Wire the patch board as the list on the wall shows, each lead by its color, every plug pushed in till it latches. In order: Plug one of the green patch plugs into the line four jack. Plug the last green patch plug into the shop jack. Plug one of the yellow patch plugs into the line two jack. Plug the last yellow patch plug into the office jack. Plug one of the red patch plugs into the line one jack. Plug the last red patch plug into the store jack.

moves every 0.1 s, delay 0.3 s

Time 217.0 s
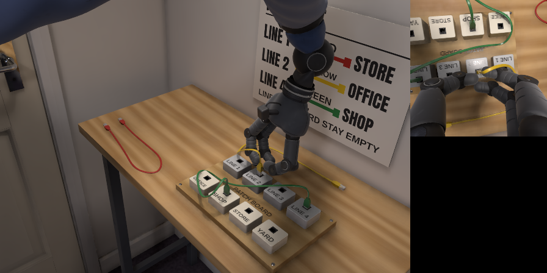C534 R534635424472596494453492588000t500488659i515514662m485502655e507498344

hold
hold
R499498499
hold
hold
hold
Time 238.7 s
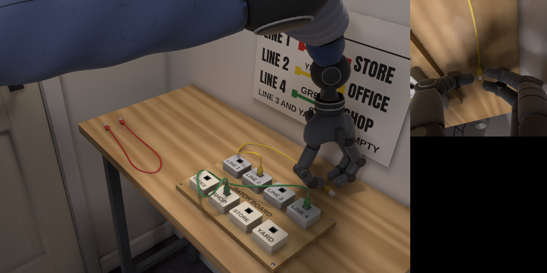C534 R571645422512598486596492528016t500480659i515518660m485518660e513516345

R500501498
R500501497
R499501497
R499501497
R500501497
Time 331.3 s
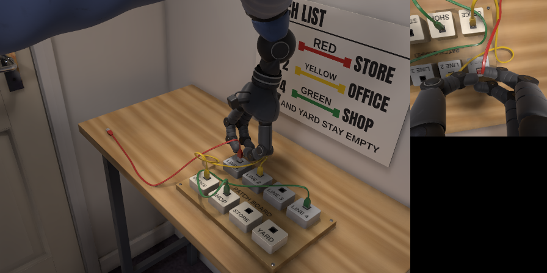C534 R524635437481598496454495589000t500488659i515515662m485501656e509502344

hold
hold
hold
hold
hold
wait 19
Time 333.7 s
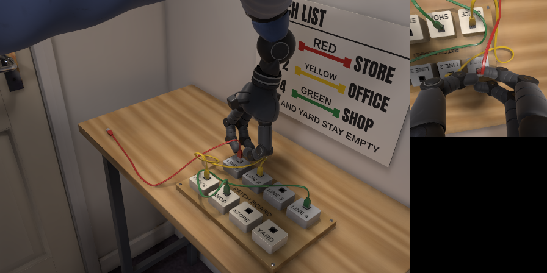C534 R524635437481598496454495589000t500488659i515515662m485501656e509502344

hold
hold
hold
hold
hold
hold
R499499498
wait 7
R499499499
hold
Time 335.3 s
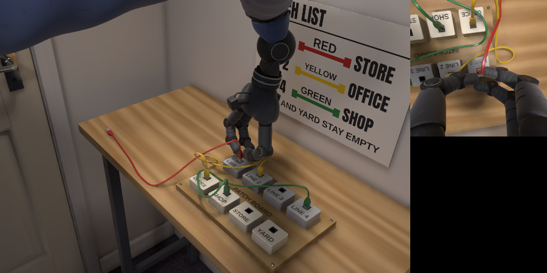C534 R524635437481598496454495589000t500488659i515515662m485501656e509502344

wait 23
R498499499
R498500499
R499500499
R499500499
R498500499
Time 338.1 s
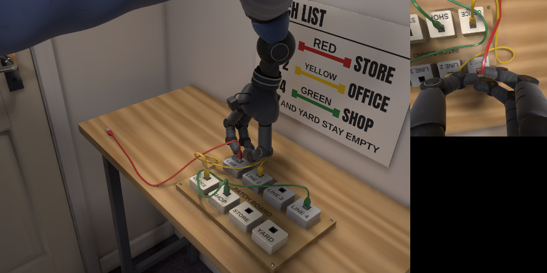C534 R524636437481598496454495589000t500488659i515515662m485501656e509503344

R498501499
R499501499
R499501499
hold
R498500499
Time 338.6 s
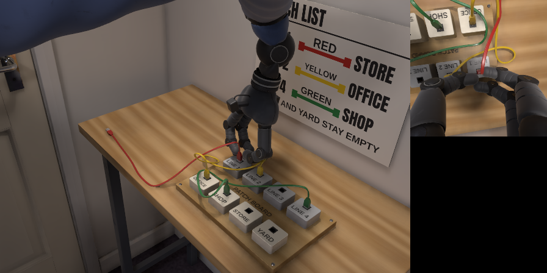C534 R524637437481598496454495589000t500488659i515515662m485501656e509503345

R499501499
R499501499
R498502499
R498503499
R499498499
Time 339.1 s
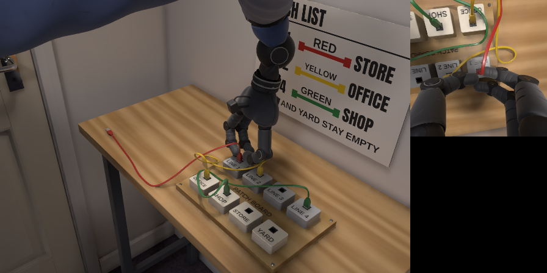C534 R524637437481598496454495589000t500488658i515515662m485501656e510503345

hold
hold
hold
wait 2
R498498499
hold
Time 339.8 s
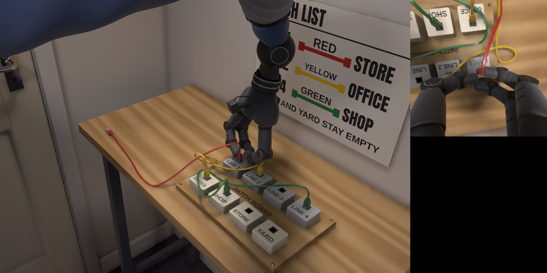C534 R524637437481598496454495589000t500489659i515515662m485501656e510503345

R498497499
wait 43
R498498499
hold
R499499499
hold
R499500500
hold
R498501499
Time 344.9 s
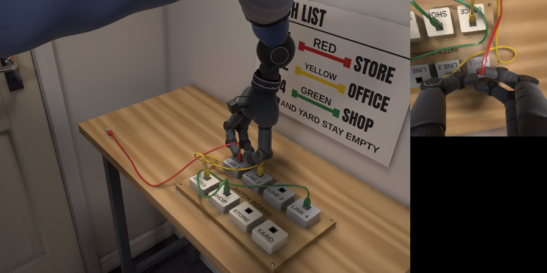C534 R524637437481598496454495589000t500489659i515515662m485501656e510503345

hold
R498502499
hold
hold
hold
hold
R498501500
R498500500
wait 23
R498499500
hold
R499498500
R498497500
hold
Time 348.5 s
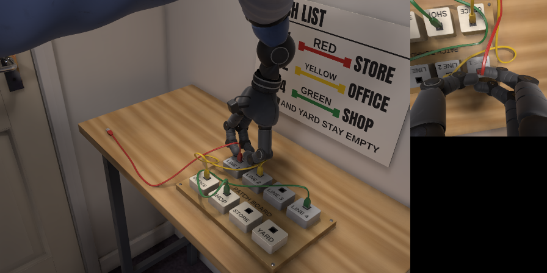C534 R524637437481598496454495589000t500488659i515515662m485501656e510503345

R498496500
hold
R499496499
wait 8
Rt500514491i500482491m500496498
hold
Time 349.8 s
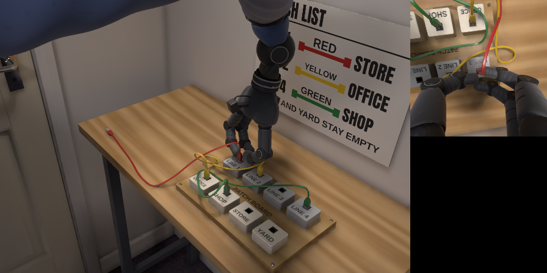C534 R524637437482598496454495589000t500489659i515515663m485501657e510503345

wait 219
R499498499
R499499499
R499500499
hold
R499501499
hold
R499502499
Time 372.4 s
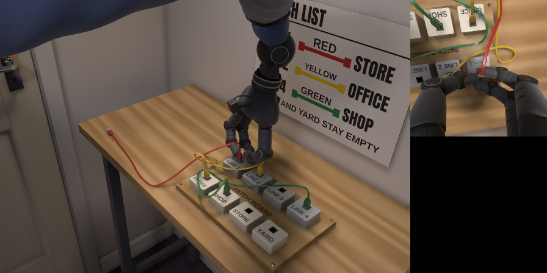C534 R524637437481598496454495589000t500489659i515515663m485501657e510503345

hold
R499502498
R499503498
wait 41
R499502499
R499500499
R499499499
R499498499
R498498499
R498497499
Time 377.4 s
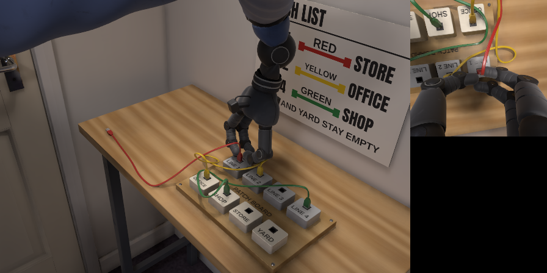C534 R524637437481598496454495589000t500489659i515515663m485501657e510504345

hold
R498496500
hold
R499496499
hold
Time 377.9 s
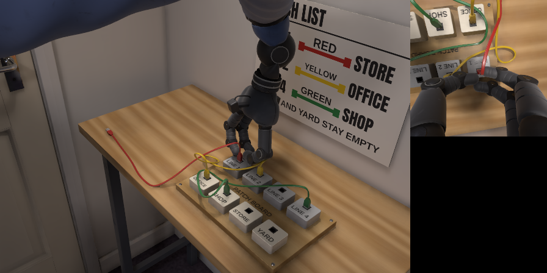C534 R524637437481598496454495589000t500489660i515515663m485501657e510503345

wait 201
R499495500
hold
R498495499
hold
hold
hold
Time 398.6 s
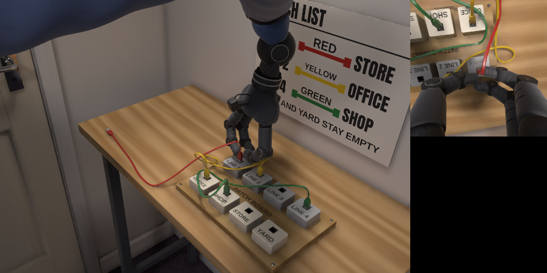C534 R524636437482598496454495589000t500489660i515515663m485501657e509503344

hold
hold
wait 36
R499500499
hold
R499500499
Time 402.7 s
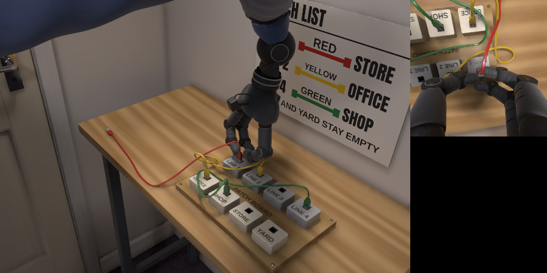C534 R524636437481598496454495589000t500489660i515515663m485501657e509503344

R499500499
R499501499
R499501499
R499501499
R499502499
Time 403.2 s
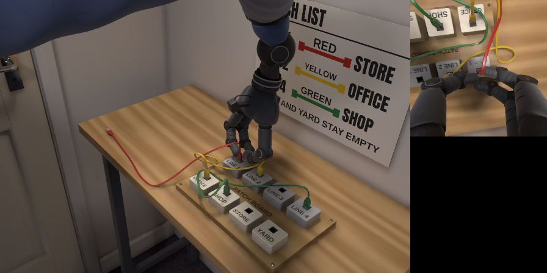C534 R524637437481598496454495589000t500489659i515515663m485501657e510503345

R499503499
R499498499
hold
hold
hold
hold
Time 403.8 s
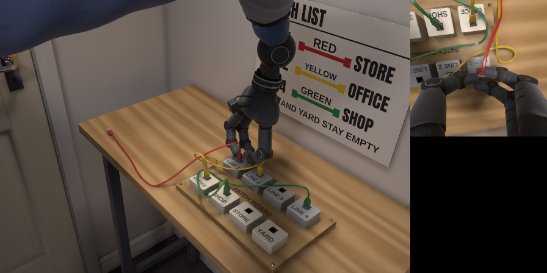C534 R524637437481598496454495589000t500489659i515515663m485501657e510503345

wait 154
Rt500515490i500483490m500495497
Rt500510492i500486491m500500499
Rt500500497i500495495m500509502
Rt500492499i500502497m500515503
Rt500490500i500504497m500515503
R499497499t500490501m500511502
Rt500493501i500503499
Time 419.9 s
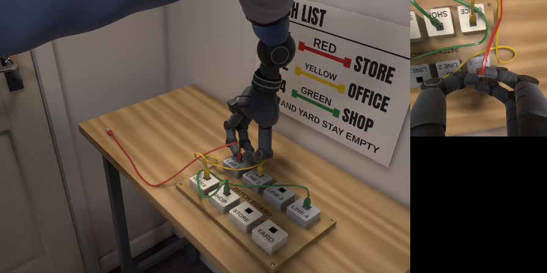C534 R524637437481598496454495589002t500488658i515515661m485508658e510504345

Ri500501500
hold
hold
R500498499t500499500
R501497500500500499500
R502496501t500500501
